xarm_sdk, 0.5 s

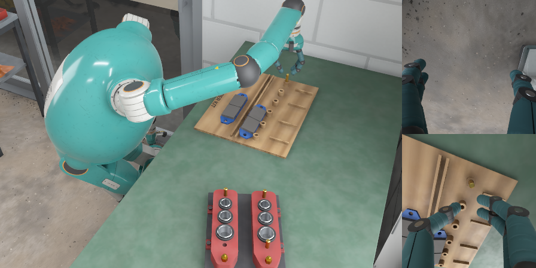R 617 -17 950, 6 2 -100, 99 -16 6, 24, tips 0 -21 145, 12 20 147, -12 20 147. L 85 354 217, 0 0 -100, 0 -100 0, 126, tips 0 75 145, 12 -74 147, -12 -74 147. Base. Camera 191 -1252 1812, 7 73 -68, 100 -10 0
right.set_servo_cartesian([617.0, -17.1, 949.8, 176.7, -1.6, 81.1])
right.set_gripper_position(162)
right.move_thumb(0.0, -21.1, 145.4)
right.move_index(11.5, 20.1, 146.8)
right.move_middle(-11.5, 19.9, 146.5)
left.set_servo_cartesian([85.2, 353.5, 217.0, -179.7, 0.2, 0.0])
left.set_gripper_position(850)
left.move_thumb(0.0, 75.1, 145.4)
left.move_index(11.5, -74.1, 146.5)
left.move_middle(-11.5, -74.1, 146.5)
base.move(0.0, 0.0, 0.0)

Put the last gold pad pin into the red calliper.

right.set_servo_cartesian([627.8, -1.1, 936.2, 176.2, -1.6, 81.2])
right.set_gripper_position(160)
right.move_thumb(0.0, -21.3, 145.4)
right.move_index(11.5, 19.5, 146.9)
right.move_middle(-11.5, 19.2, 146.3)
left.set_servo_cartesian([85.1, 353.5, 217.1, -179.7, 0.1, 0.0])
base.move(0.0, -0.1, 0.0)
